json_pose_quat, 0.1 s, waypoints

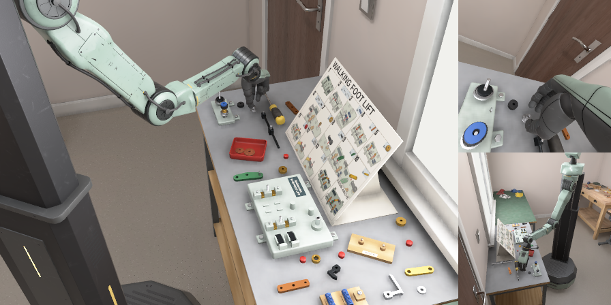R 707 -197 46, 2 0 -100, 100 2 2, 26, tips 19 34 148, 31 79 150, 8 79 150, -13 49 80. Base. Camera -578 -664 965, 70 31 -65, 37 -93 -5
{"arm": {"position": [0.707, -0.197, 0.046], "rotation": [0.009, 0.701, 0.714, 0.008], "gripper": 0.026, "thumb": [0.019, 0.034, 0.148], "index": [0.031, 0.079, 0.150], "middle": [0.008, 0.079, 0.150], "ring": [-0.013, 0.049, 0.080]}, "base": [0.000, 0.000, 0.000]}

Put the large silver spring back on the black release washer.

{"arm": {"position": [0.708, -0.198, 0.029], "rotation": [0.011, 0.703, 0.711, 0.010], "gripper": 0.023, "thumb": [0.019, 0.035, 0.148], "index": [0.031, 0.076, 0.149], "middle": [0.008, 0.077, 0.150]}}
